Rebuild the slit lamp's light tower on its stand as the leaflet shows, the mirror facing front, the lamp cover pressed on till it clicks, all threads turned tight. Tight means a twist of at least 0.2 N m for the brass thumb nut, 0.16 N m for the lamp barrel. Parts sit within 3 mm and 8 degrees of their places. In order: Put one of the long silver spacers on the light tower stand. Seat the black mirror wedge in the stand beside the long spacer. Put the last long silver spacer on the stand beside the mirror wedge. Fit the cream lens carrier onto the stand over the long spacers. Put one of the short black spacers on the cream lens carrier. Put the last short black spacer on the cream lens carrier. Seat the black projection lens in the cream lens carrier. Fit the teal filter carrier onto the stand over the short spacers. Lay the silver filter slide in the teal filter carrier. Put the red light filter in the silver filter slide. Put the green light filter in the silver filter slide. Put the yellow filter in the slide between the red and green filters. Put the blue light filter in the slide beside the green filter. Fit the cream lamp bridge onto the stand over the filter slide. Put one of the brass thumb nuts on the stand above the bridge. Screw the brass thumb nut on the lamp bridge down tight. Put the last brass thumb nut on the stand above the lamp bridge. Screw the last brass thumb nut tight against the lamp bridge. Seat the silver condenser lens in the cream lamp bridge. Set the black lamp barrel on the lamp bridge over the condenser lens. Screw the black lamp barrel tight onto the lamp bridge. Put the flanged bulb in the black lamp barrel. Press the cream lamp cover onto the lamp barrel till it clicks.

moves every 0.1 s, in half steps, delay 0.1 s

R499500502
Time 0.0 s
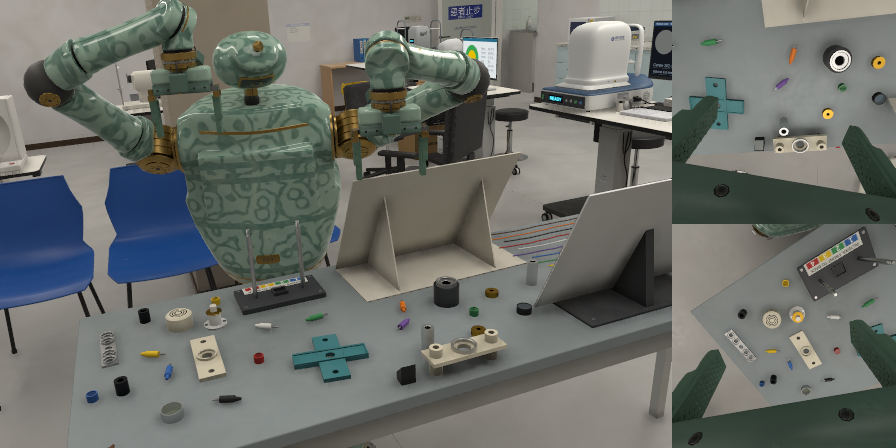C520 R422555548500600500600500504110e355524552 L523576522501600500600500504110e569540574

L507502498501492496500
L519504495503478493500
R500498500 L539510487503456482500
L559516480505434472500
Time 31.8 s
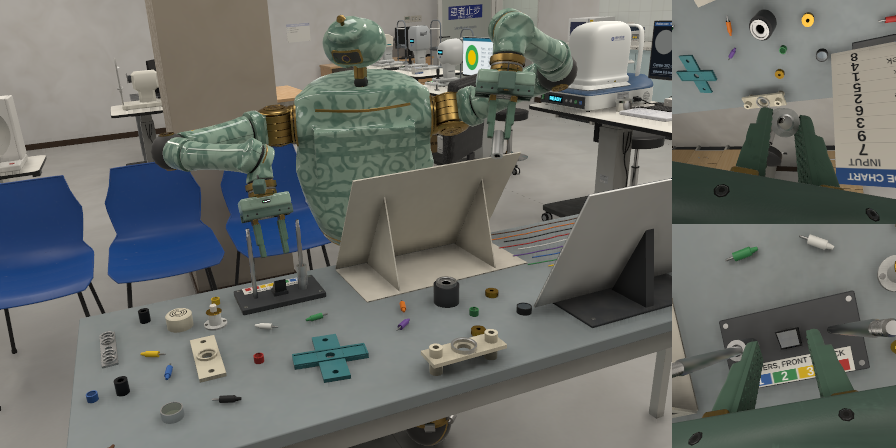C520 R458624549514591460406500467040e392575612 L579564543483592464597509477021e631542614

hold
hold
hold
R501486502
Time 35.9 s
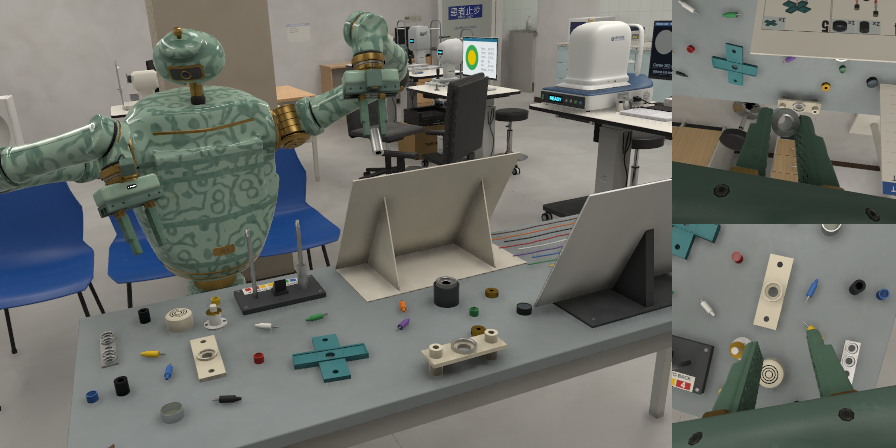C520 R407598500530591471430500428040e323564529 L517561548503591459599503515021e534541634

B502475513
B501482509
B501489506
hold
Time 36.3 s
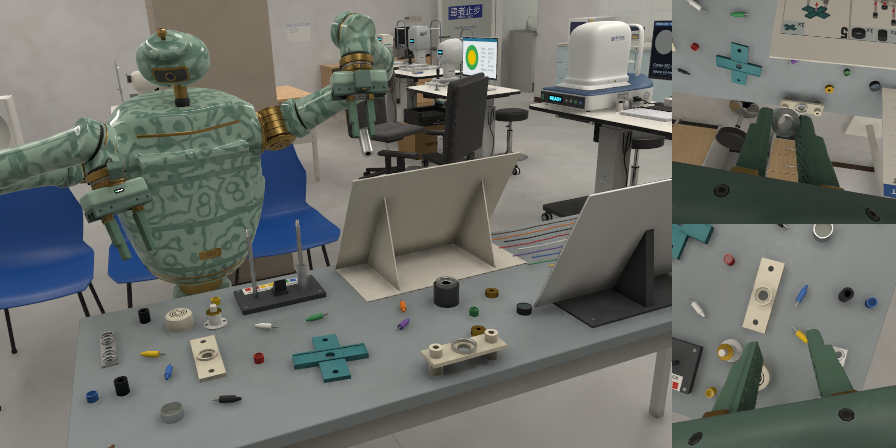C520 R404598495531591472433500426040e318564520 L512562547505591460598503519021e525541634

hold
hold
hold
hold
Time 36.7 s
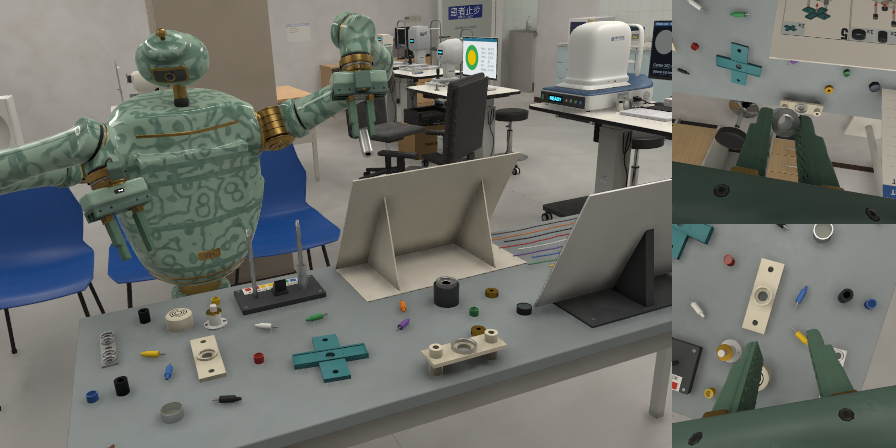C520 R404598495531591472433500426040e318564519 L512561547505591459598503519021e524541634

R490502495508500508500 L488498501500514492500
R479508489515500519500 L472500501503530484500
R463516480526500531500 L448500499505552472500
R451518476536500540500 L430504496508572462500
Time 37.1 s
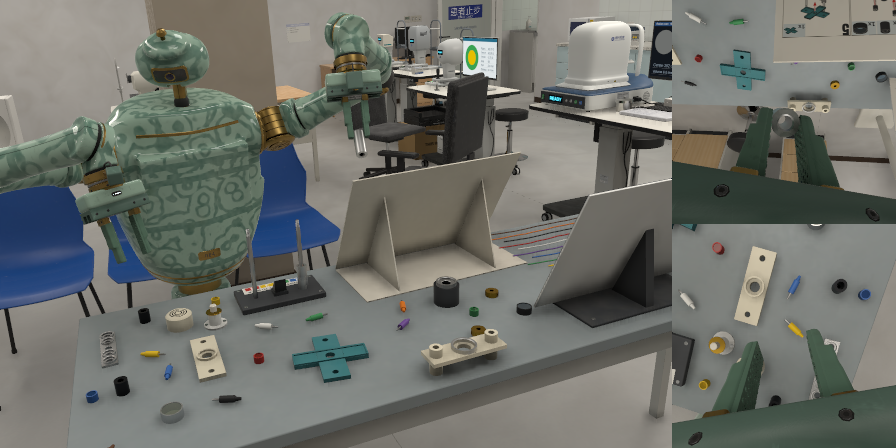C520 R401600494523595479433500426040e319563519 L508562547506591460600496505021e523541633

R457512480532500538500 L422516498508584456500
R469506486523500527500 L420528498510588456500
R484502493511502515500 L418538500512588457500
L416544498514590455500
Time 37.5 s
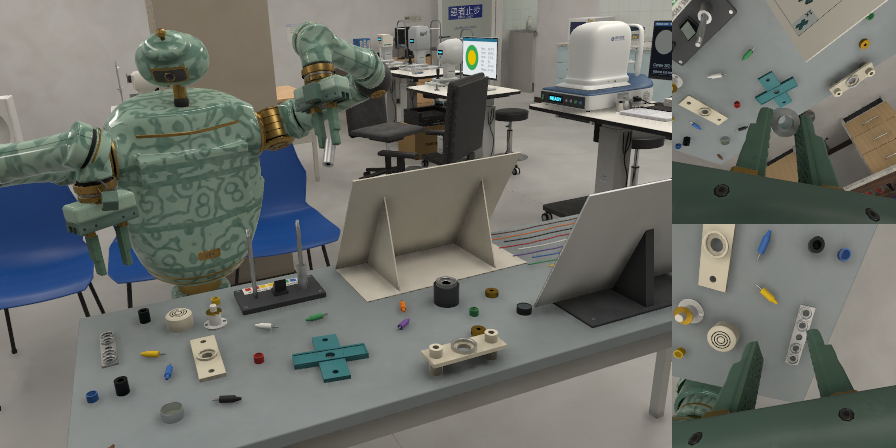C520 R394603490501600500433501426040e327558517 L492566546511592461579468447021e522541626

L416548498514590457500
L416548498514590457500
L418548500516590457500
L418546498518588457500
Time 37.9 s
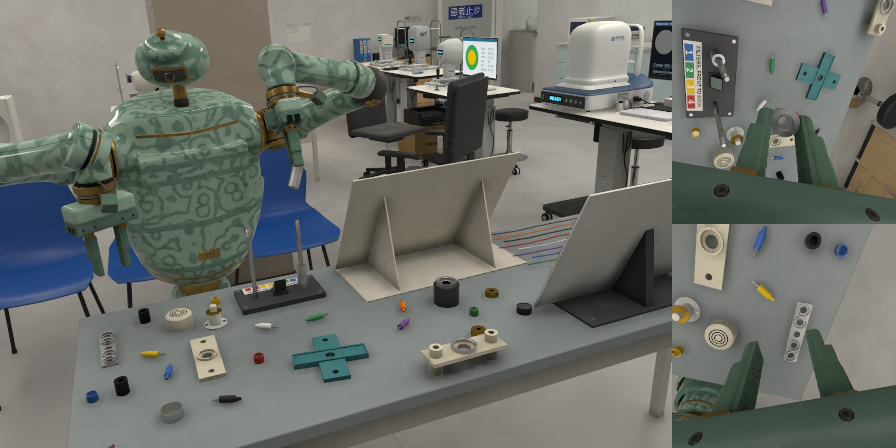C520 R393603490500600500432500426040e328557517 L475576545516591463518460410021e518544615

L418546498518588459500
L418548498520588459500
L420548498520586459500e446528427
L424544498520582461500e443532431
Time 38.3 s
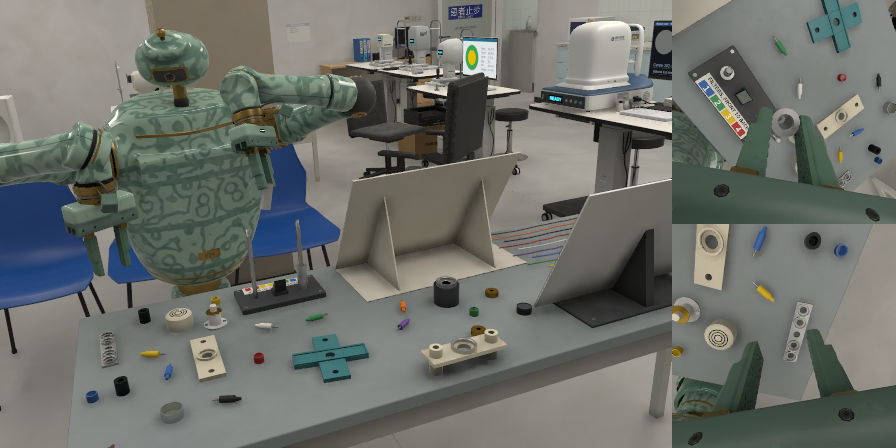C520 R393603490500600500432500426040e328557517 L458586545521591465450479416021e510548601

L440532499515564471500e456528450
L460520502511542481500
L482510501506520492500
L494502502502506498500
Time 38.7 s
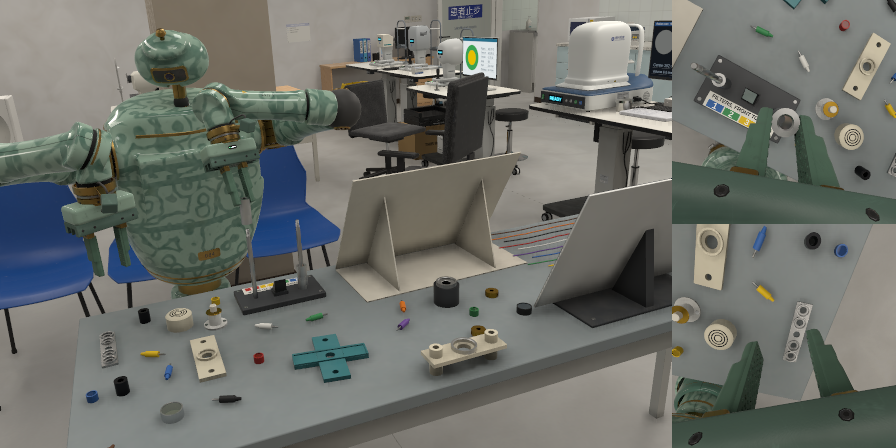C520 R393603490500600500432500426040e328557517 L447592544524591465418500443021e501553590

hold
hold
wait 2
L502502494
L504504490
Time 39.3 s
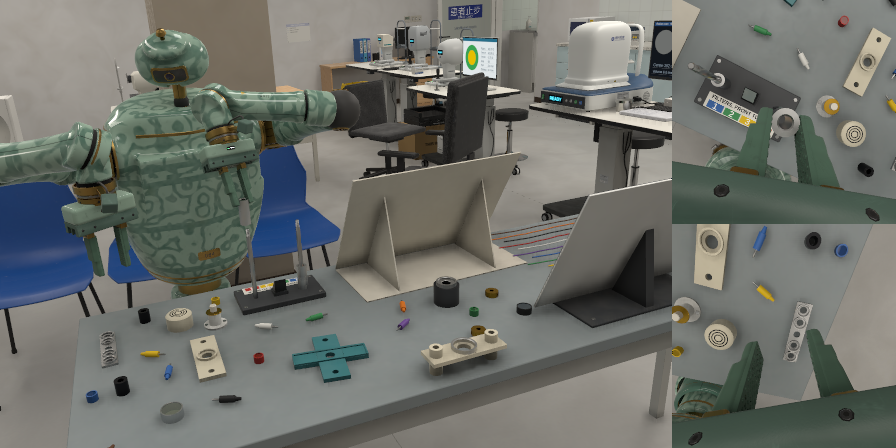C520 R393603490500600500432500426040e328557517 L446592544524591465418500443021e500553589

L504506492
L502508498
L500514502
L500522502
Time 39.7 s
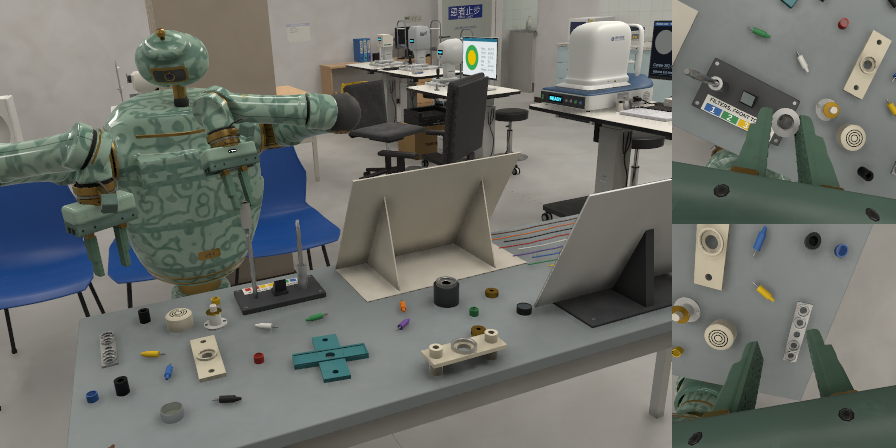C520 R393603490500600500432500426040e328557517 L447594543524591465418500443021e500555589

L500530502
L500542500
L500560500e502554492
L498578502e502574492
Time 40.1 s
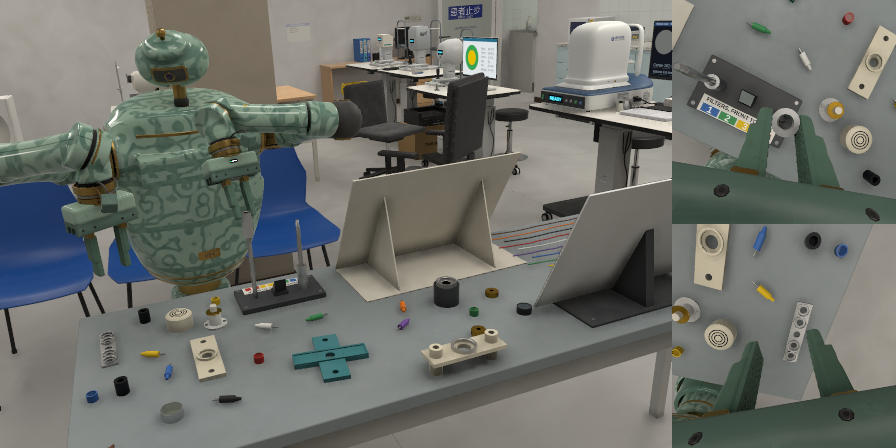C520 R393603490500600500432500426040e328557517 L447600543524591465418500443021e501560588

L500588502
L500588502
L500588502
L500584502
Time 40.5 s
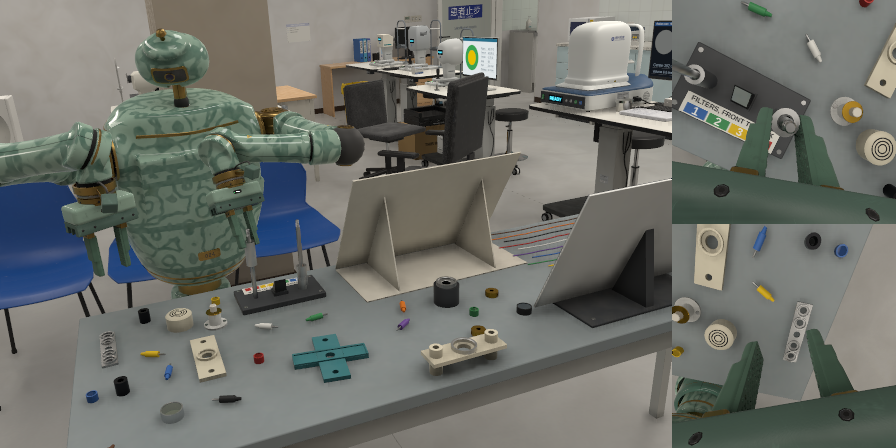C520 R393603490500600500432500426040e328557517 L447618543524591466418500443021e501576587

L500570502
L498550502e496552510
L498534502
L498524502
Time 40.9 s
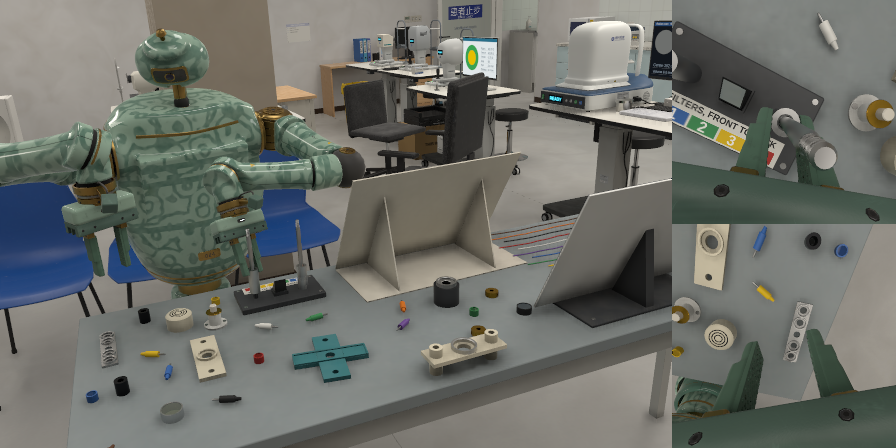C520 R393603490500600500432500426040e328557517 L447633543524591466418500443021e501589589

L500514502
hold
hold
hold
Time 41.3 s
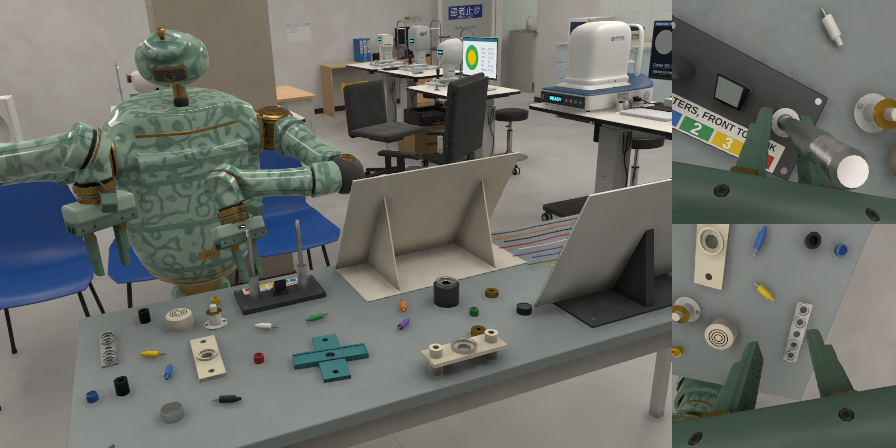C520 R393603490500600500432500426040e328557517 L447636543524590465418500443021e500592590

L500504502500500500517
hold
hold
L500498500
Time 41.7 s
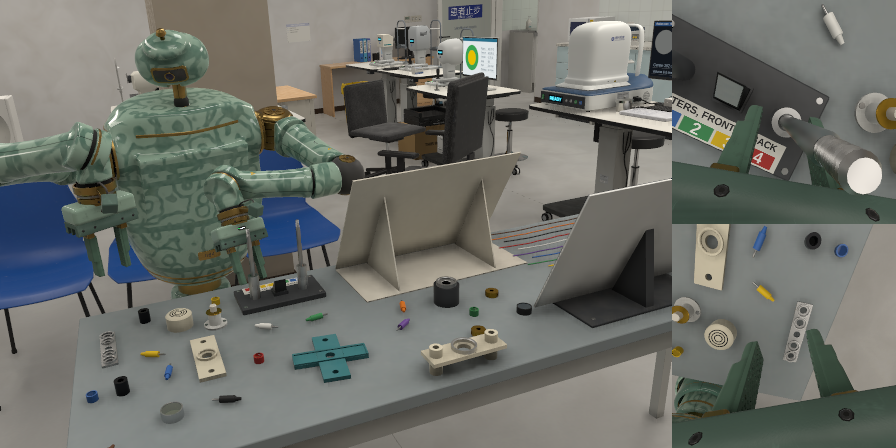C520 R393603490500600500432500426040e328557517 L447636543524590465418500443038e500592590

L498490502
L496478506
L494456510
L496430508
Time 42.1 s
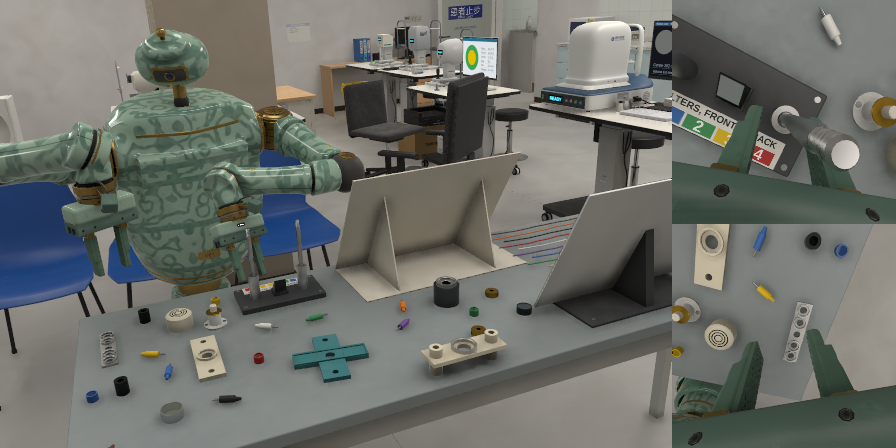C520 R393603490500600500432500426040e328557517 L447634543524590465418500443038e501590589

L498406506
L498394504502500500500e500408492
L498392502e498412496
L500398500
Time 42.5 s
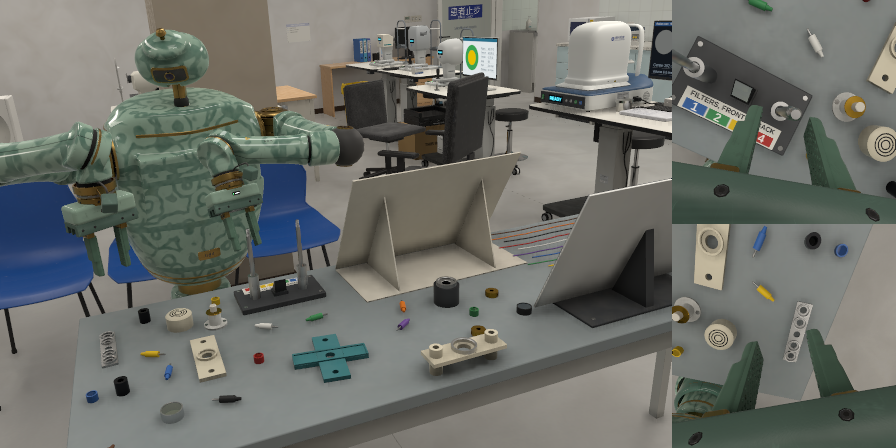C520 R393603490500600500432500426040e328557517 L446614544524590465418500443038e501574587

L500416500
L500440500
L500466502
hold
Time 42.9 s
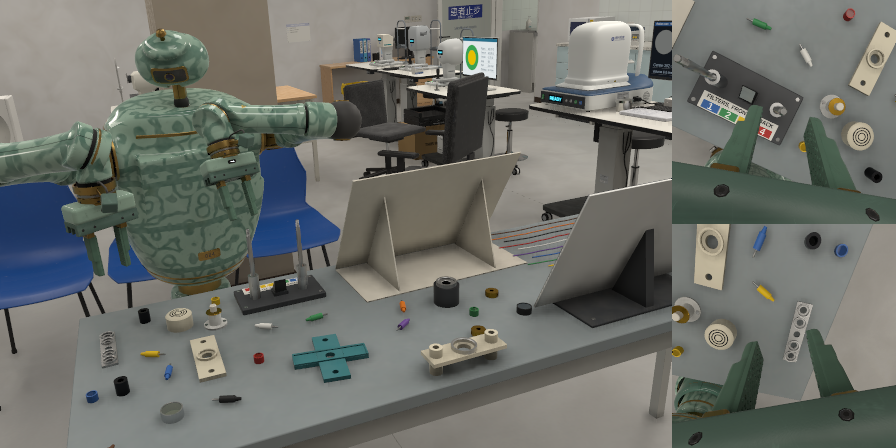C520 R393602490500600500432500426040e328557517 L446599544524591465418500443038e500559588

hold
hold
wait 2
B503505503
B506511507
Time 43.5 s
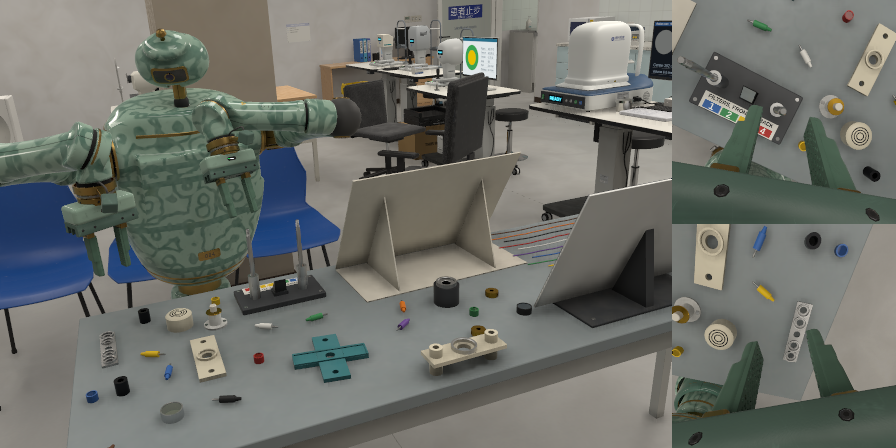C520 R393603490500600500432500426040e328557517 L446598544524591465418500443038e500558588

B507514509
B505511507
L496496502
hold
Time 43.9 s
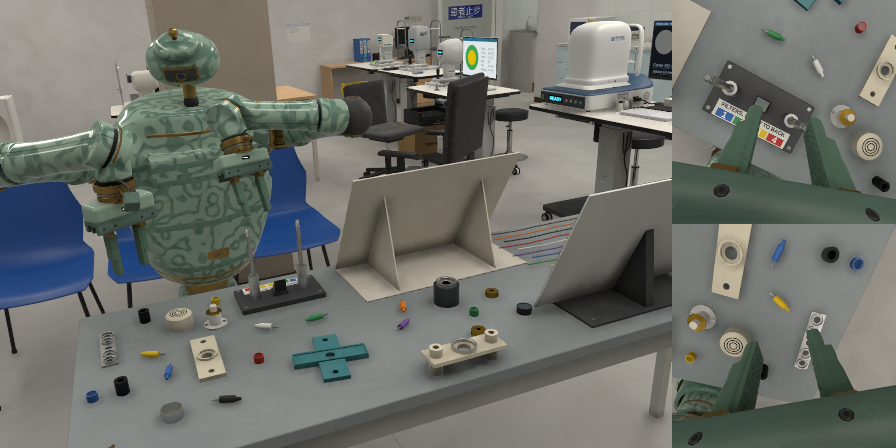C520 R402603490500600500434500425040e336557516 L454598546525591466419500441038e507558591

hold
hold
hold
hold
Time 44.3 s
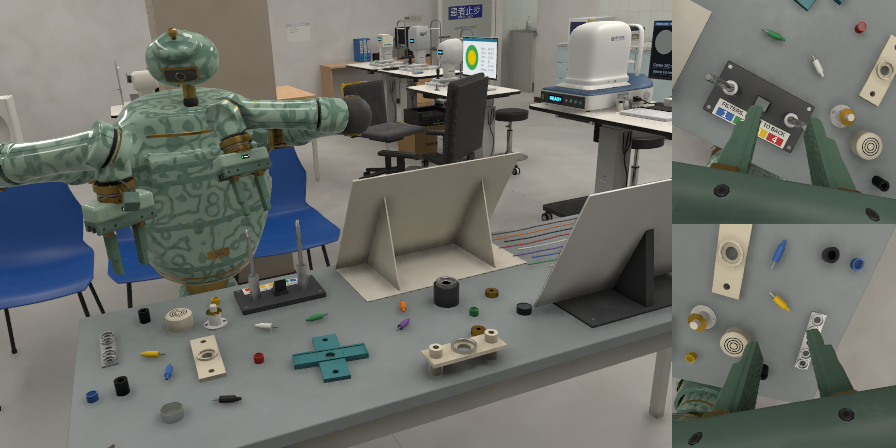C520 R402603490500600500434500425040e336557516 L454598546525591466419500441038e507558591

hold
hold
hold
R512512501500506500526
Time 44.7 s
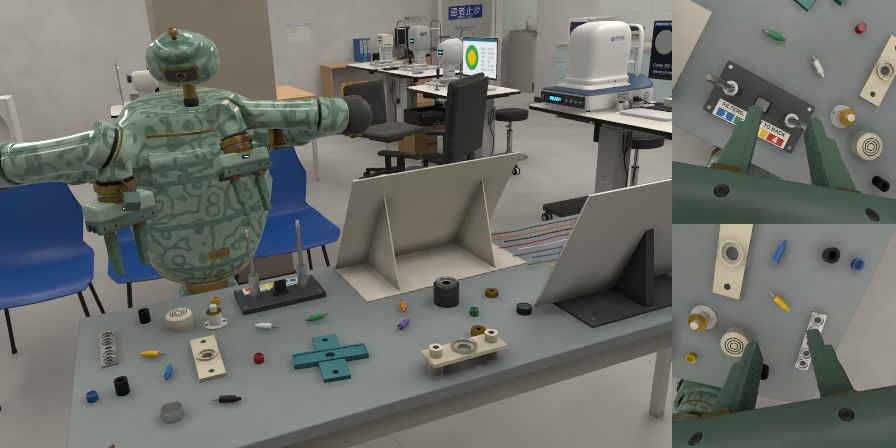C520 R402603490500600500434500425040e336557516 L454598546525591466419500441038e507558591

R526530500500512500500
R548558497500522500500
R566578497500532500500
R579590496500538500500
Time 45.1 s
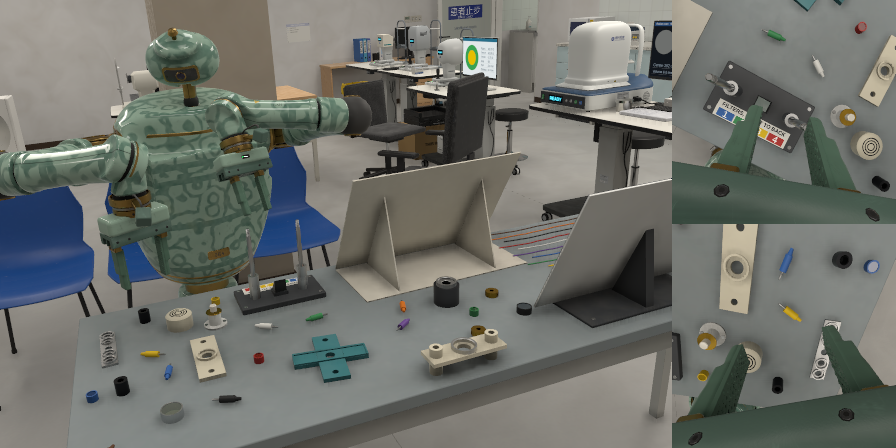C520 R409611490500600501426500433066e340561514 L454598546525591466419500441038e507558591

R581594496498538500500
R581594496498538498500
R577586495498536498500
R558566496498528498500
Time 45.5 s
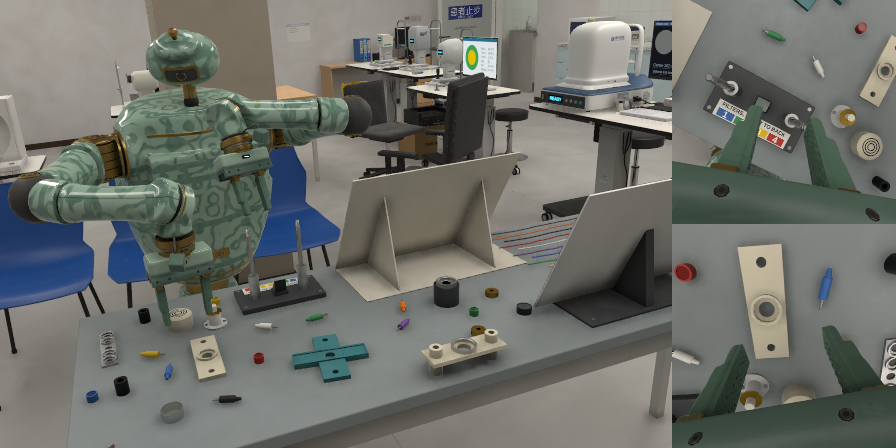C520 R425631489500600501410500456066e356572512 L454598546525591466419500441038e507558591

R538544499498518498500
R518520499498510498500
R506506500
hold
